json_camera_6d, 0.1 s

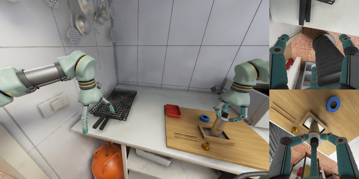R 466 137 465, 0 90 44, 100 3 -7, 37, tips 0 -26 146, 24 14 146, -23 13 146. L -186 124 424, 0 90 44, 90 -19 39, 142, tips 0 82 147, 71 -41 147, -71 -41 147. Base. Camera 500, 0 -90 -44
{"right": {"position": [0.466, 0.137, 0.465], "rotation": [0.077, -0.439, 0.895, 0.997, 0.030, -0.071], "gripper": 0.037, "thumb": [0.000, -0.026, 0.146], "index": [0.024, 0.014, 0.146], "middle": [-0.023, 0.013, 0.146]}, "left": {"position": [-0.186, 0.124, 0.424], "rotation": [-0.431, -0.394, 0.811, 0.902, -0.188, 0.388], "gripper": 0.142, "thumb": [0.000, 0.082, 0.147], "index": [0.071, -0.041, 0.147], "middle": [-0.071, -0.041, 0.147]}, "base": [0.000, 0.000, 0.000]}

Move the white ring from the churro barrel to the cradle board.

{"right": {"position": [0.463, 0.120, 0.456], "rotation": [0.078, -0.439, 0.895, 0.997, 0.030, -0.071], "gripper": 0.023, "thumb": [0.000, -0.017, 0.143], "index": [0.012, 0.006, 0.141], "middle": [-0.012, 0.008, 0.142]}, "left": {"position": [-0.186, 0.124, 0.425], "rotation": [-0.431, -0.395, 0.811, 0.902, -0.189, 0.388], "gripper": 0.142, "thumb": [0.000, 0.082, 0.147], "index": [0.071, -0.041, 0.147], "middle": [-0.071, -0.041, 0.147]}, "base": [0.000, 0.000, 0.001]}
